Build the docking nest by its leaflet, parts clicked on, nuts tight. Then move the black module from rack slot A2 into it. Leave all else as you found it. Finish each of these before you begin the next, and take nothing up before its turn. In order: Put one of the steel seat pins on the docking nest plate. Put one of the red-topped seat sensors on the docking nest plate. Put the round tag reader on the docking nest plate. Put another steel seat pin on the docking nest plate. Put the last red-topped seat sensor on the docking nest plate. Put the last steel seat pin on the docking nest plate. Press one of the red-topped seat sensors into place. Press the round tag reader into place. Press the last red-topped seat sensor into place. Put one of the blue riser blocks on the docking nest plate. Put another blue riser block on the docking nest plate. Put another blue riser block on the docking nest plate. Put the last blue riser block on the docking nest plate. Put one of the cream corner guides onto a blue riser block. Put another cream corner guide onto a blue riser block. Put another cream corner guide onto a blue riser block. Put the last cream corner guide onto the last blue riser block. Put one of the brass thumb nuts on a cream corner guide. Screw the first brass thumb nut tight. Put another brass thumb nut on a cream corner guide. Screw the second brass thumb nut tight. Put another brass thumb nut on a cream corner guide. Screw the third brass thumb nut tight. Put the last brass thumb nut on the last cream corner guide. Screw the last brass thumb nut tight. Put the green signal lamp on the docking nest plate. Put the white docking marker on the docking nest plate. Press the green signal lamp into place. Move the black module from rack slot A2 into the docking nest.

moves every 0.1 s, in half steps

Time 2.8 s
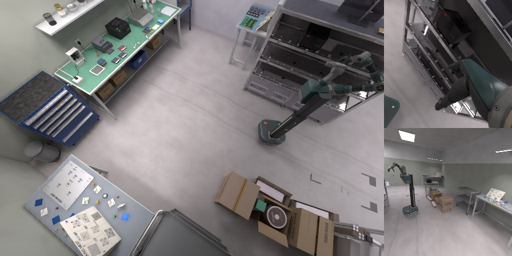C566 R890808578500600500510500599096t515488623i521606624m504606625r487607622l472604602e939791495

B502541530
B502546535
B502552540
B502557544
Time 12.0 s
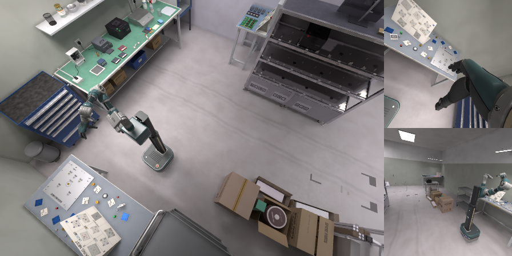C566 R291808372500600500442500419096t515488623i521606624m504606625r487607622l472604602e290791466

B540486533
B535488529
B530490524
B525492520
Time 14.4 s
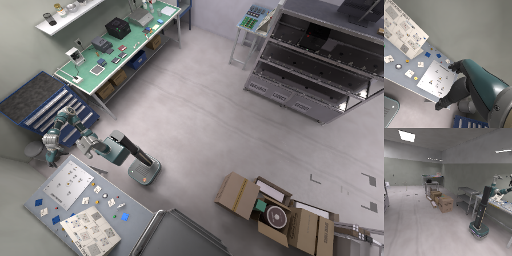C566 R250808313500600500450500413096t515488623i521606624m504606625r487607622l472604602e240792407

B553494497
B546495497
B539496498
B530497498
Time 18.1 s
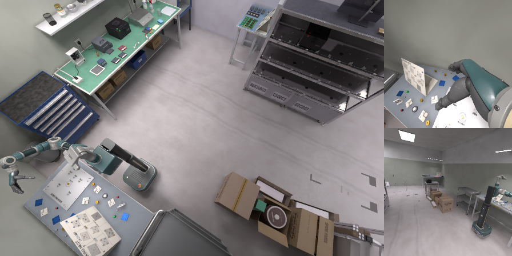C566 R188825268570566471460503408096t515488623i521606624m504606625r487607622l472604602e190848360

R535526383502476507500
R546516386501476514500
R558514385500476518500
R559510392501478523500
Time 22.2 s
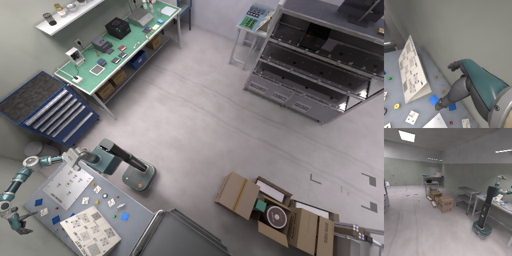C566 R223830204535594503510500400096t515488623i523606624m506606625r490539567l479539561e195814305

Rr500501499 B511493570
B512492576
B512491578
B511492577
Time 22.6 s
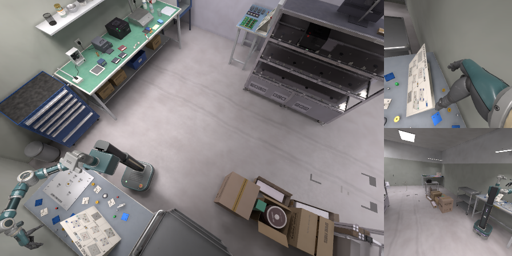C566 R246830185533594511531500405096t515488623i523606624m506606625r490540566l479539560e197814279

B511493573
B510494565
B508494555
B506495542
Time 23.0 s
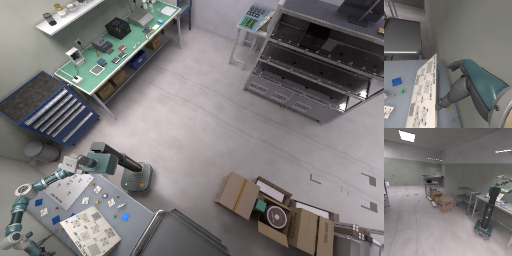C566 R269830173531594516547500412096t515488623i523606624m506606625r490540566l479539560e205814255

B504497527
B502499511
hold
hold
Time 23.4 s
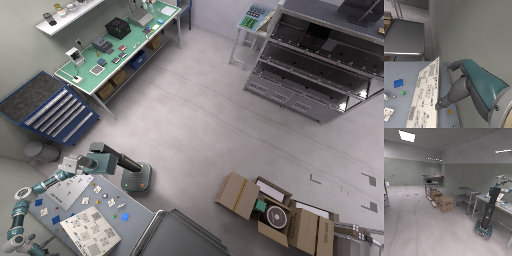C566 R273829172530594517550500413096t515488623i523606624m506606625r490540566l479539560e207814250

hold
hold
hold
hold
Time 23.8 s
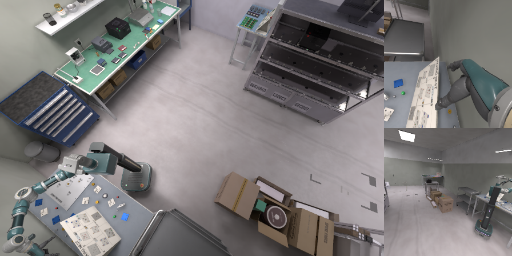C566 R273830171530594517550500413096t515488623i523606624m506606625r490540566l479539560e207814250

hold
R489522503496496502500t500503501i500494501m500497500
R473548503490492505500t500508501i500489501m500492500
R456574501488486508500t500512501i501486501m500488500
R450586501485484511500t500512500i501488500m500488500
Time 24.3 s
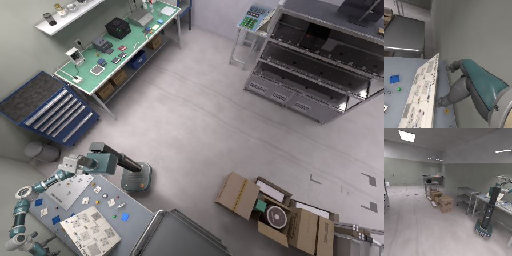C566 R268838171527595514554497416086t515496624i523594626m506599625r490540566l479539560e203819251

R445598502484482512500t500511500i500489500m500488500e462548525
R444604503484482512500t500512500i500489500m500488500e462546530
R441606503482480514500t500514500i500488500m500488500e466546529
R439608502482480514500t500512500i500488500m500488500
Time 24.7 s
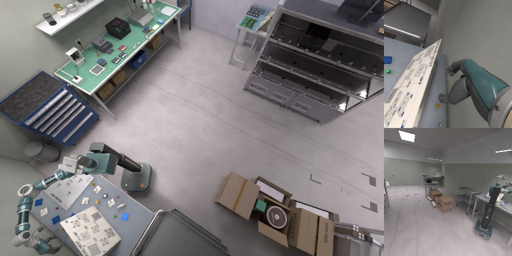C566 R256859171517598505565493424056t515511624i524580626m506583625r490540566l479539560e195828257

R439608502484482515500t500511500i500495500m500488500
R439608502484482515500t500503500i500495500m500495500
R439606502484482518500t500502500i500498500m500496500
R439606502484482518500t500499500i500499500m500499500e485534519
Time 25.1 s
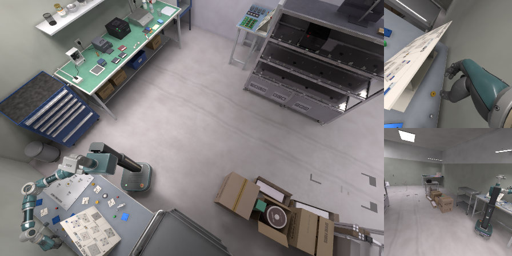C566 R243881170506600496575493434039t515519624i524572626m506573625r490540566l479539560e191838262

R439608502484482518500t500509499i499495499m500494499r500500499l500501498
R441608503484482518500t500502500i500499500m500499500r501500500l500500499
R446602503487484518500t500506499i500497499m500497499r500500499
R458594502488486516500t500498500i500502500m500502500r500500501
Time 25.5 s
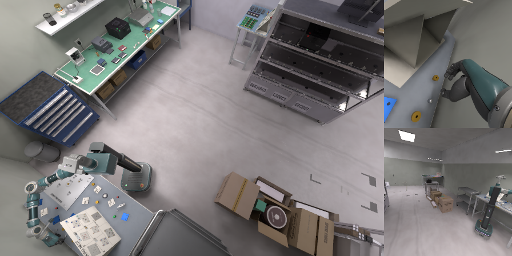C566 R231900170496599486582496444031t515523624i523569625m506570625r490540566l479539559e189845265

R473580503489488515500i500502500
R489566503491492510500e503518497
R499536504495496506500
hold
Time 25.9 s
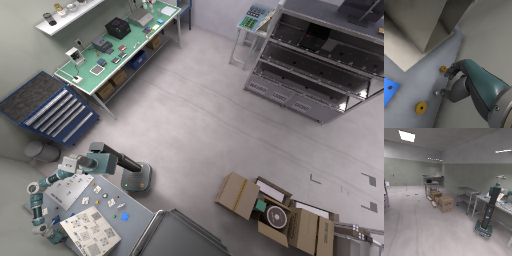C566 R225917170488597479587500450034t515522624i523571625m506571625r490540566l479539559e189849265

R503498503
hold
hold
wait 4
R493512496
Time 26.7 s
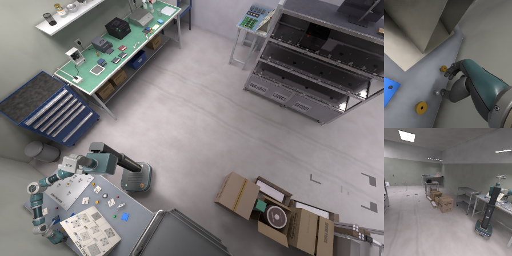C566 R225917170488597479587500450034t515522624i523571625m506571625r490540566l479539559e189849265

R483526492
R474540490
R472546489
R478546491
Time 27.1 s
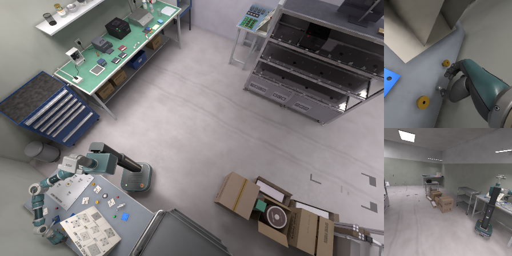C566 R221922168488597479587500450034t515522624i524571625m506571625r490540566l479539559e190853263

R488542495
R497530500
R500524503
hold
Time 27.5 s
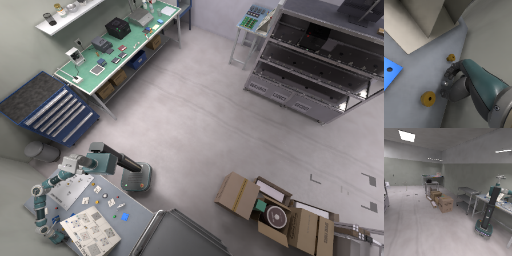C566 R219931166488597479587500450034t515522624i523571625m506571625r490540566l479539559e192856262

hold
R500504503
hold
hold
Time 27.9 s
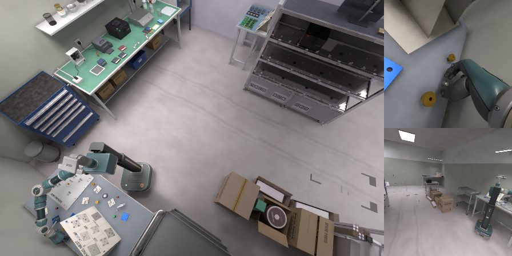C566 R219931166489597479587499450034t515522624i523571625m506571625r490540566l479539559e192857262

R500500503i501501501
R501498501
R503498503
R503498503
hold
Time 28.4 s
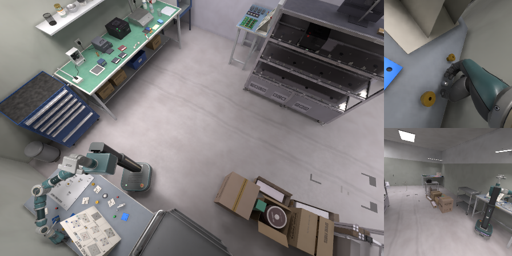C566 R219931166488597479587500450034t515522624i524571626m506571625r490540566l479539559e192857262

Ri500502500
hold
Rt500504500i500494500m500496500
Ri500495500
Ri500494500m500496501
Rt500503500i500493499m500496500
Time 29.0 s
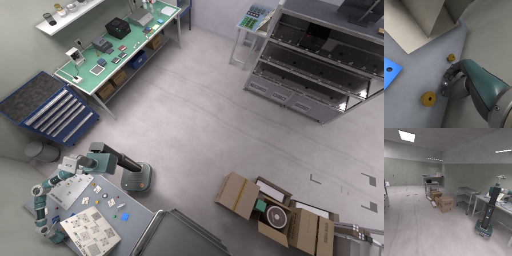C566 R219931166488597479587500450027t515526624i524567626m506568625r490540566l479539559e192856262

Rt500503500m500495500
Ri500494500m500495500
Rt500503500i500496500m500495500
Rt500503500i500496500m500495500
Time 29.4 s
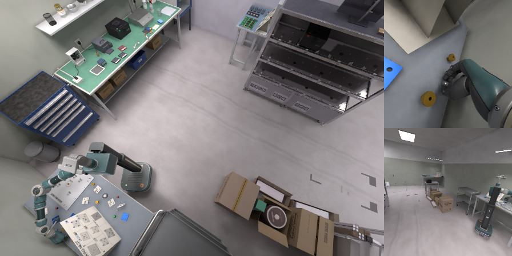C566 R219931166488597479587500450018t515528624i524560626m506562625r490540566l479539559e192856262

Rt500504500i500494500m500495500
Rt500504500m500495500
Rt500501500i499494500m500495500
Rt500499500i499499499m500495500
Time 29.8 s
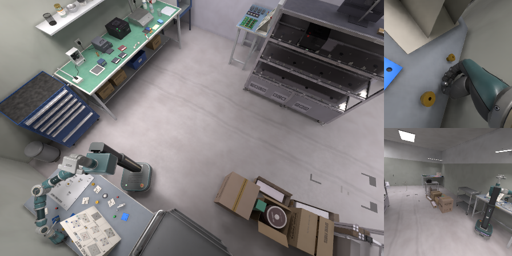C566 R219931166488597479587500450010t515531624i525557626m506555625r490540566l479539559e192856262

Rt500501500i499498499m500497500
Rt500507499i499496499m500499499r500500499
Rt501512497i499494498m500499498r500500497l501501498
Rt501513497i499493498m500497498
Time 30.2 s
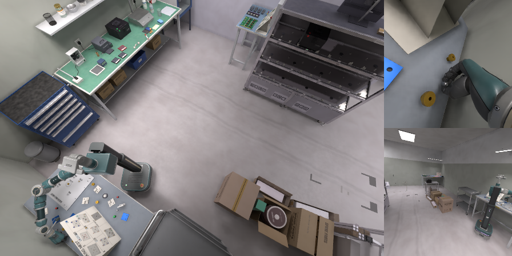C566 R219931166488597479587500450009t515531625i524556626m506554625r490540565l479539559e192856262

Rm500496498r500500497l501501497
Ri498492498m500495498r500500497
Rt502512496i498492497r500500497l500500498
Rr500500497l500500498
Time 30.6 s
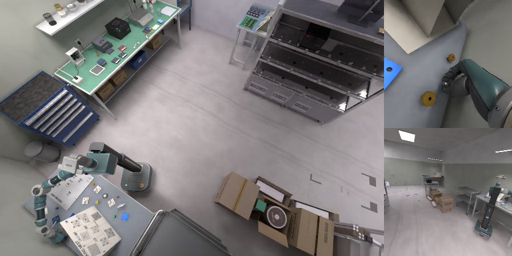C566 R219931166488597479587500450008t514532625i524555626m506554625r490540562l479540556e192856262

Rr500500497l500500498
Rl500501498
Rr500501497l500501498
R503486503
